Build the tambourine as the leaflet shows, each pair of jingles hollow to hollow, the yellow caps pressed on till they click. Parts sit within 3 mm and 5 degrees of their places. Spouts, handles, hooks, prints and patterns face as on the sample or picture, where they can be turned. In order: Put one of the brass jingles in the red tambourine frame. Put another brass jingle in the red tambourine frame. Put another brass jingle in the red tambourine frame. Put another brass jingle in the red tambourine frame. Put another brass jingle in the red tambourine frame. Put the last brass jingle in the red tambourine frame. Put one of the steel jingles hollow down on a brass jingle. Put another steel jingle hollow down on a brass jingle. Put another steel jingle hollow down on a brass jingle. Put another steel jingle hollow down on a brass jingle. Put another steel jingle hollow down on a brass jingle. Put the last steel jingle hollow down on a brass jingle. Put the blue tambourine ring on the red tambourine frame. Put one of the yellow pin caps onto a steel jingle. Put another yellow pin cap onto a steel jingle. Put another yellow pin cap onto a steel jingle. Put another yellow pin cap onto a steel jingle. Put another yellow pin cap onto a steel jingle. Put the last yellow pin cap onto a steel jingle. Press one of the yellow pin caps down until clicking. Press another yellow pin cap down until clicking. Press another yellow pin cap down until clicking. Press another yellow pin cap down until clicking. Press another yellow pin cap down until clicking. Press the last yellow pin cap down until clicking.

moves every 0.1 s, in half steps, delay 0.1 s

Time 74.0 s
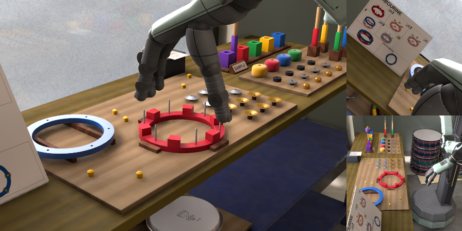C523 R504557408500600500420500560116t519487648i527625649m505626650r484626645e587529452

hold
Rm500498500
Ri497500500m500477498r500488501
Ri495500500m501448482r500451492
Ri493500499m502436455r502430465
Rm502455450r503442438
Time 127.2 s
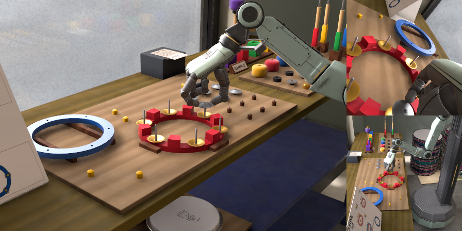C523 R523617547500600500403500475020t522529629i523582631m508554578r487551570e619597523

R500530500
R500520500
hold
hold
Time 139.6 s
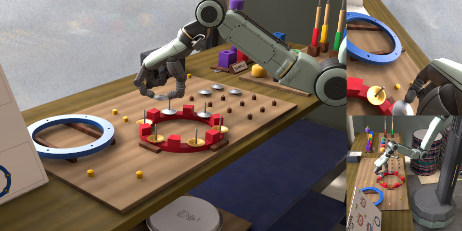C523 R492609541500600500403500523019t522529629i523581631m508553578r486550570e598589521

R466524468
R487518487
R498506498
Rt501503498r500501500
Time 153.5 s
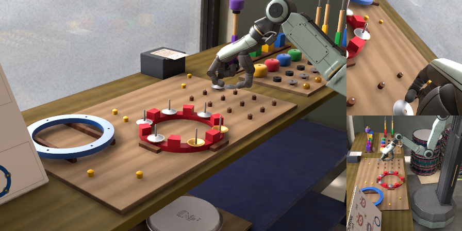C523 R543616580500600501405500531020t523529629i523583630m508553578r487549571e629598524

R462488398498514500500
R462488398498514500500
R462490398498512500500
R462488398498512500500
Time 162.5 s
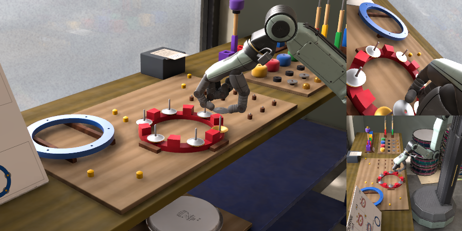C523 R532612525500600500407500537020t522529629i523582631m508553578r487551570e635600512

R499502494
R500500500
hold
R500502500
R498508500
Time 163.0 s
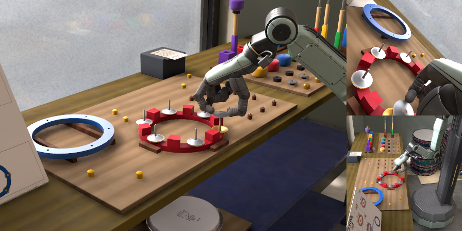C523 R532613523500600500407500536020t522529629i523582631m508553578r487551570e635600512

R498518500
R498526500
R500530500
R500532500
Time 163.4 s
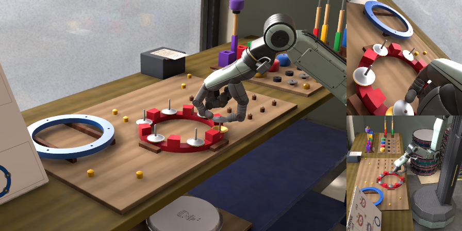C523 R531617523500600500407500536020t522529629i523582631m508553578r487551570e637600512

R500530500
R500518500
hold
R500500500
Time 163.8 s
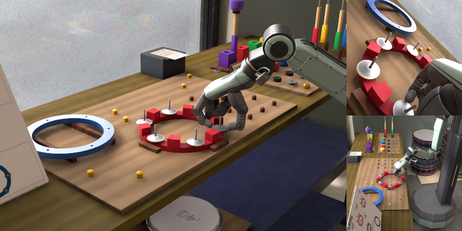C523 R531622523500600500407500536020t522529629i523582631m508553578r487551570e639600512

hold
Ri500497499
R500500500t500501500i500499500
R500502500t500499500i500501500
hold
Rt500498500i500501500
Ri500502500
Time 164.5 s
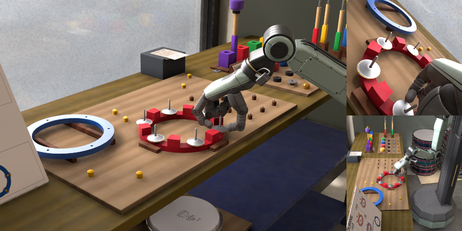C523 R531623523500600500407500536021t522529629i523583631m508553578r487551570e640600512

R500496500t500496500i500504500m500500501r500500501
R500474500t499496500i499505500m500499505r500499505
R496448498t500497500m500500507r500499506
R483428496m500500507r500499506
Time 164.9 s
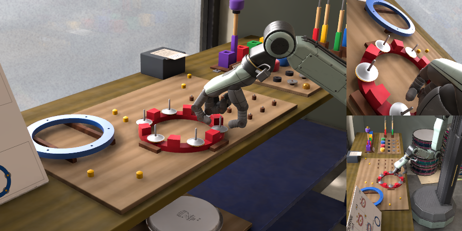C523 R531619523500600500407500536027t522524629i522588631m508553581r487550573e639600512

R467424490m500500506r500499505
R452450485
R448482484
R467496492m500500501r500500501
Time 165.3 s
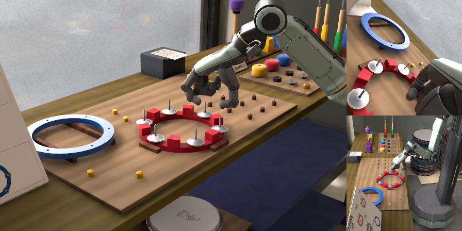C523 R523606521500600500407500536028t522524629i522588631m508553589r487549579e625598512

hold
R502500500
hold
hold
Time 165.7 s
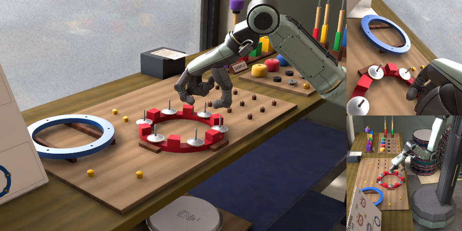C523 R521606520500600500407500536028t522524629i522588631m508553589r487549579e621598512

hold
Rt500499501i500502502m500500501
Rt500494509i500509511m499501514r500498506
Rt500482518i501522518m498513538r499503531
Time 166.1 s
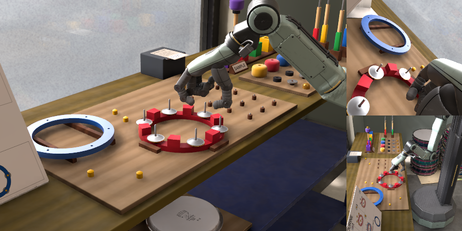C523 R520606520500600500407500536029t522523630i522590632m508552590r487549580e621598512

Rt498471517i503528515m497548554r497526557
Rt500472509i505521507m498563544r495569556
Rt498483501m499550519r497567532
Ri503505499m500526502r500548506
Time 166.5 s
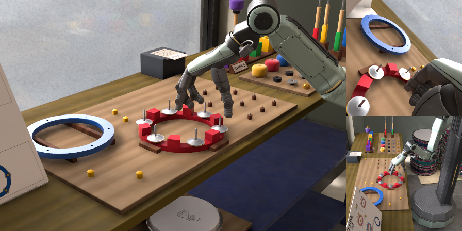C523 R520606520500600500407500536103t522492649i525621650m505605650r483593646e621598512

Rt498497499m500514499r502520498
Rr501509499
R496498498t499506501i500497501m500495500r500498500
R479490494t500510501i500493501m500488500r500492500
